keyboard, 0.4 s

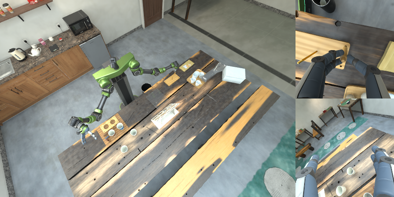R -621 1174 181, 37 51 -78, -91 37 -19, 126, tips 0 -75 146, 12 74 147, -12 74 147. L 384 1742 1432, -6 100 -2, 69 6 73, 5, tips 0 12 144, 12 -10 146, -12 -10 146. Base. Camera 1850, -6 89 46, 100 6 0

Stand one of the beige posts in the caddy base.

L> f6 w3 k1 l1 x5
